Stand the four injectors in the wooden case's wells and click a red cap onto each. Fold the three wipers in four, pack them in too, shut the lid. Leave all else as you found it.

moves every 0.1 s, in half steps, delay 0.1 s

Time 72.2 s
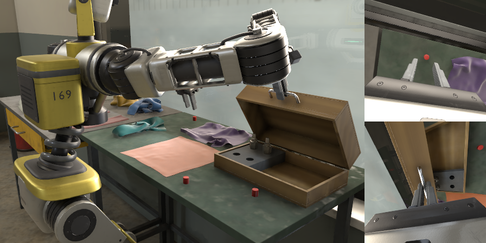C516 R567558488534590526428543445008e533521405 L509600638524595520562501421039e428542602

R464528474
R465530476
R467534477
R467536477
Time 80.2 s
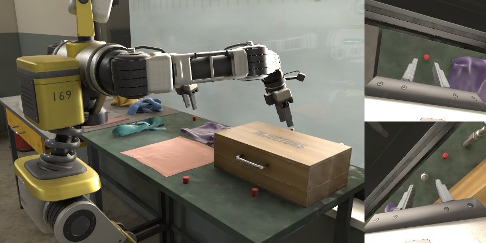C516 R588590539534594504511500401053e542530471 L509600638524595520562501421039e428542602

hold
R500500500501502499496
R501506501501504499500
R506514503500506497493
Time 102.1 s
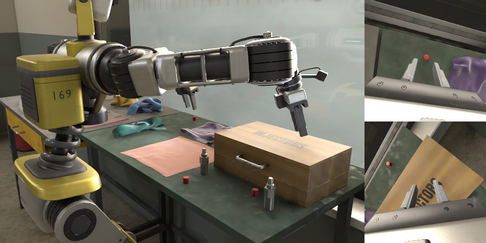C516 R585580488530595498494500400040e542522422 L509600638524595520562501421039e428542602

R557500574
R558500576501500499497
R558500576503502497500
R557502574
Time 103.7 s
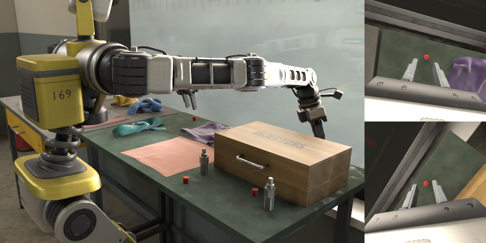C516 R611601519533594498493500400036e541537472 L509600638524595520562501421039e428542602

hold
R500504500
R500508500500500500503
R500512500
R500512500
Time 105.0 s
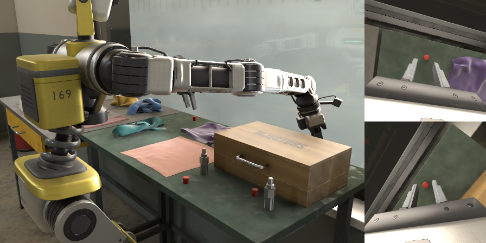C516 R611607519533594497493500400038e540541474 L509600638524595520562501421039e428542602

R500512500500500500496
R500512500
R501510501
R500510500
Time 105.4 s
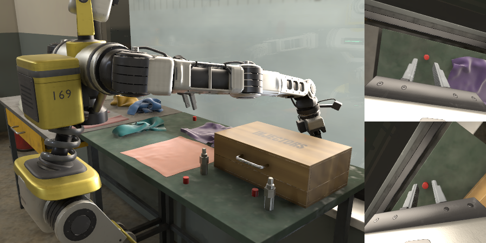C516 R611610519533594497493500400034e539543476 L509600638524595520562501421039e428542602

R500512500
R500512500
R499512501
R500510500
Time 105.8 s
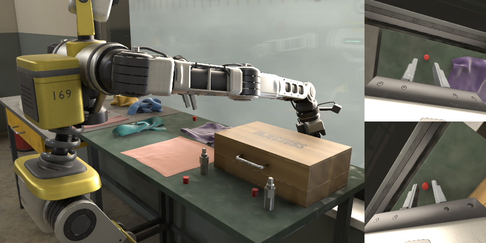C516 R611612519533594497493500400034e538544477 L509600638524595520562501421039e428542602

R500510500
R500506500
hold
hold
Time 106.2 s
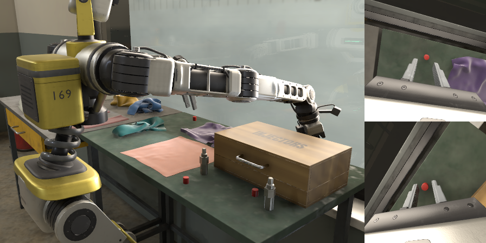C516 R611614519533594497493500400034e537545478 L509600638524595520562501421039e428542602

R500500500500500500466
hold
hold
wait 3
R500486500
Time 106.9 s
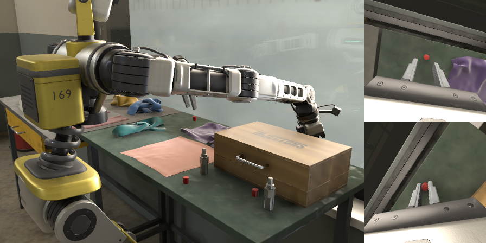C516 R611614519533594497493500400016e537545478 L509600638524595520562501421039e428542602

R500468500
R501448499
R500434500
R496422502
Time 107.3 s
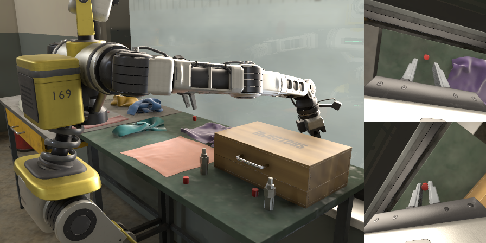C516 R611605519533594498493500400016e540539473 L509600638524595520562501421039e428542602

R489418503
R482418505
R473426508500502500500
R458446513500510500500e504456484
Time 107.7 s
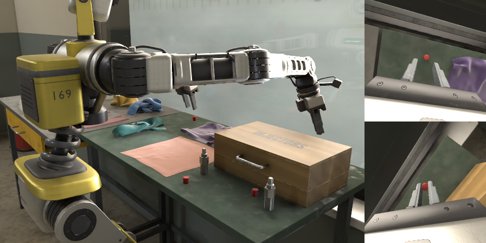C516 R608588520533594498493500400016e543528467 L509600638524595520562501421039e428542602

R444466519500520500500
R433484525500526500500
R426496527500530503500
R422500528500530503500
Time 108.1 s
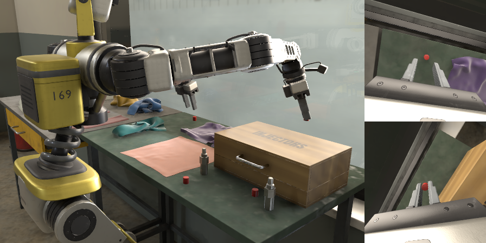C516 R595581525533594493477500403016e542522467 L509600638524595520562501421039e428542602

R420502530500530500500
R422502528500532500500
R422500528500532500500
R422500528500530500500
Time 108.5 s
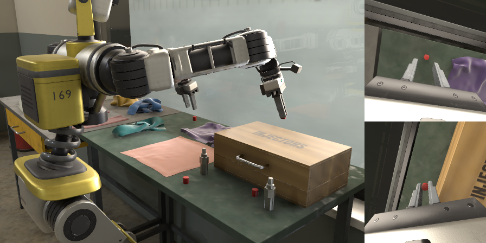C516 R578581531530594485455500411016e540521472 L509600638524595520562501421039e428542602

R420500530500530500500
R420500530501532501500
R422502528501530501500
R432514524499528501500
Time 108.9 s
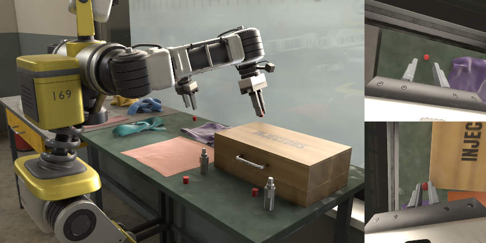C516 R561581538525594479436501423016e537520479 L509600638524595520562501421039e428542602

R444530519499524501500
R461552513500514500500
R478570507
R489580503
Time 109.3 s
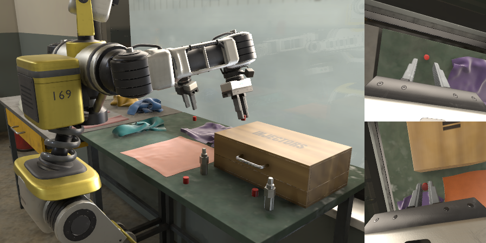C516 R550590542522594475426500433016e535526485 L509600638524595520562501421039e428542602

R494584500
R497576500
R499562499
R500546500
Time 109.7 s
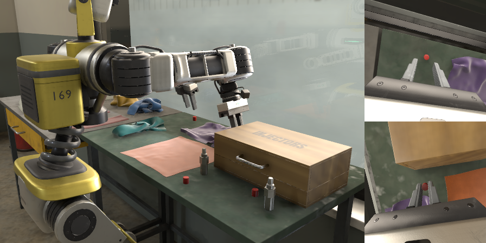C516 R549608542522594475426500433016e534535487 L509600638524595520562501421039e428542602

R500532500
R500516500
hold
R500500500
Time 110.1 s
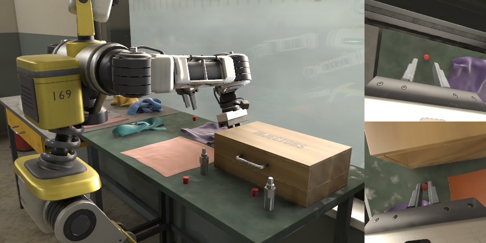C516 R549613542522594475426500433016e533537487 L509600638524595520562501421039e428542602

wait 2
R500502500
R500504500
R500506500
R500506500
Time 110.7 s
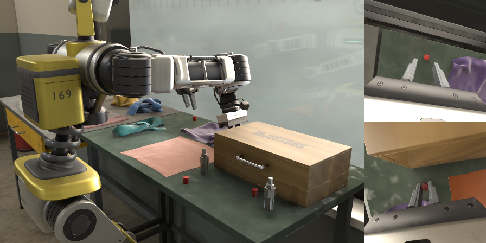C516 R549613542522594475426500433016e533538487 L509600638524595520562501421039e428542602

R500506500
R500504500
R500504500
hold
hold
R500500500
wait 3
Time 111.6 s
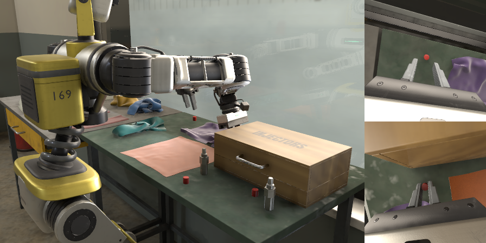C516 R549614542522594476426500433016e533538487 L509600638524595520562501421039e428542602

R500500500500500500514
hold
R500500500500500500518
hold
hold
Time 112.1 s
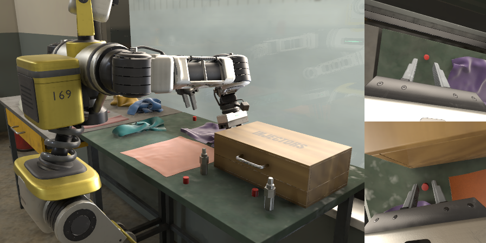C516 R549614542522594476426500433034e533538487 L509600638524595520562501421039e428542602

hold
R499486501
R499470501
R497448500
R497432497
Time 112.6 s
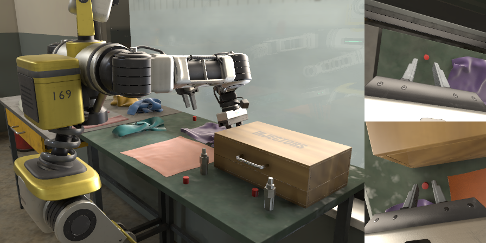C516 R548609542522594476426500433034e534534487 L509600638524595520562501421039e428542602

R497420492504502504500
R494416483509504508500
R492418471510504510500
R491424462510504510503
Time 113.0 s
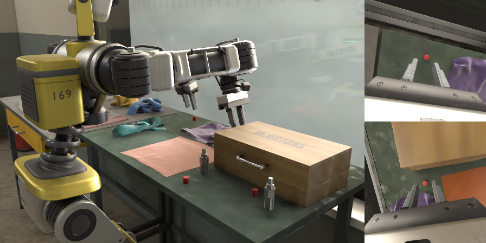C516 R547592539519596480425501434034e538525478 L509600638524595520562501421039e428542602

R492444447509504508500
R495466432510502507494
R496484420510502504500
R497494412510502501495
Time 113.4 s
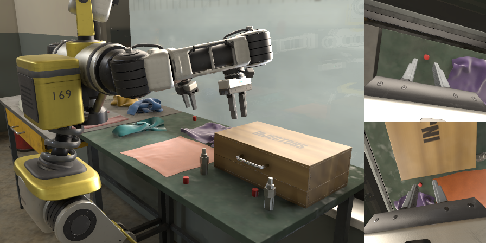C516 R546581527513598488423502436031e544520459 L509600638524595520562501421039e428542602

R497500410510502501500
R496502407510502501500
R496502407509500503500
R496500407509500503497
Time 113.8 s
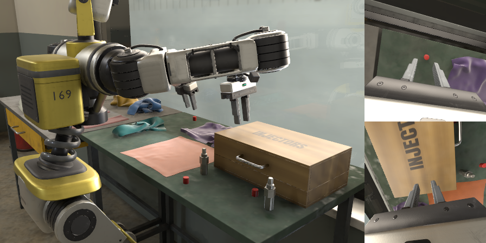C516 R544581507513599496423507437030e544522434 L509600638524595520562501421039e428542602

R497500410509502503500
R497500410509502503500
R497500410510500501500
R495502411510500501497
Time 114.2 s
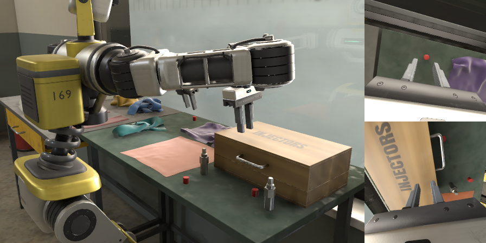C516 R543581487512599503422511438027e536526410 L509600638524595520562501421039e428542602

R494518424510502498507
R493534439511502494500
R494548459510500490500
R495552476508500488500
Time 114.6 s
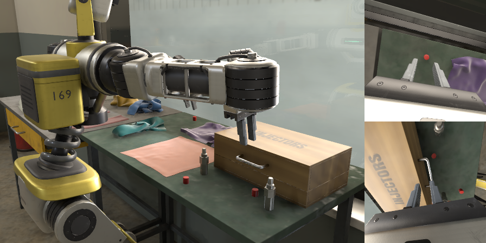C516 R542586471515598512422519440024e524532392 L509600638524595520562501421039e428542602

R497546489507500490500
R497532494507500493503
R497516497
R499506499501500499496
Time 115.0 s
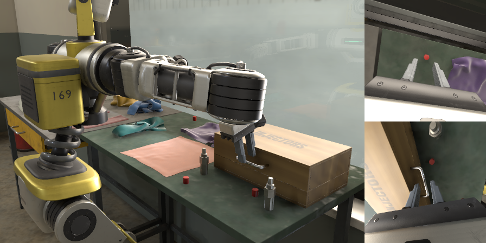C516 R541594469522596517424528441027e520533389 L509600638524595520562501421039e428542602

hold
hold
hold
hold
R501504501
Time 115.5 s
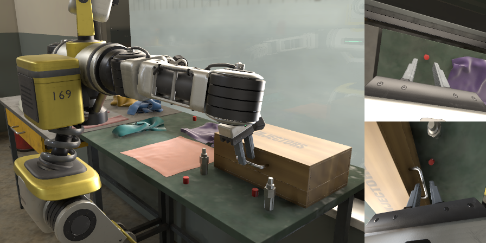C516 R541595469522596517424528441023e519533388 L509600638524595520562501421039e428542602

R503510503
R504518504501500499503
R506522505503500497500
R507522504503500497496
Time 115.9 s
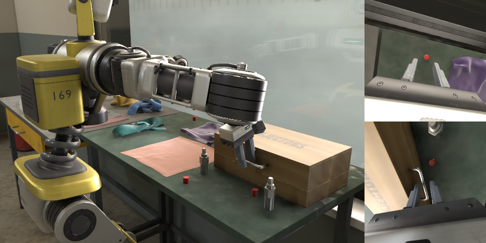C516 R542598470523596518424529442026e520533389 L509600638524595520562501421039e428542602

R506520503
R504516504501500499500
R503512503
R501506501
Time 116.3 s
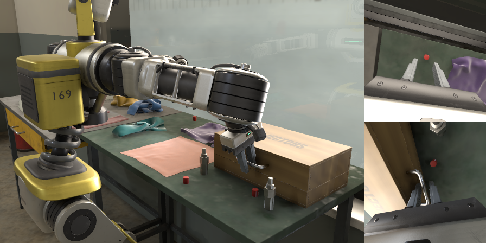C516 R543602470524595519425531442020e521534390 L509600638524595520562501421039e428542602

hold
hold
R500500500500500500496
hold
hold
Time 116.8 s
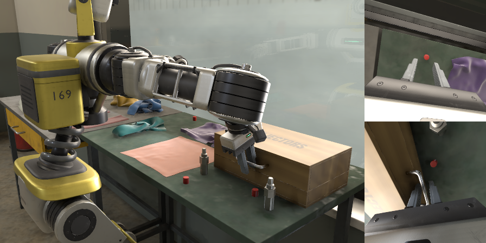C516 R543602470524595519425531442016e521534390 L509600638524595520562501421039e428542602

R500500500500500500496
hold
R500500500500500500497
hold
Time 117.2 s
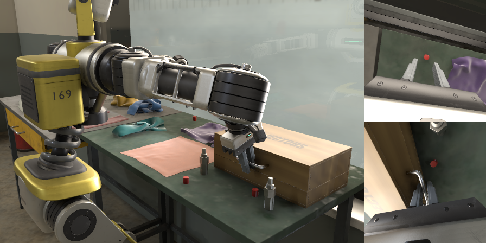C516 R544602471525595519425531442009e522534390 L509600638524595520562501421039e428542602

R499500499500500500497
hold
hold
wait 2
R499492499
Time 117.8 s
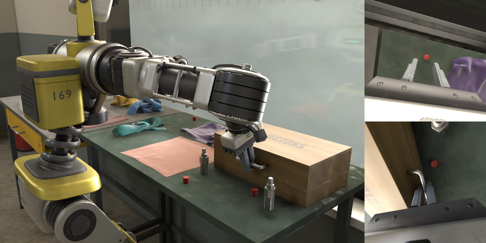C516 R544602471525595519425531441008e522534390 L509600638524595520562501421039e428542602

R499482499
R501468501
R503458503
R506452505501502499500
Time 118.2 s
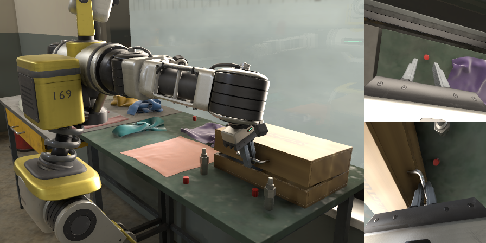C516 R544596471524595519425531441008e521533390 L509600638524595520562501421039e428542602

R509448508
R512446508
R515446511
R516446512501502499500
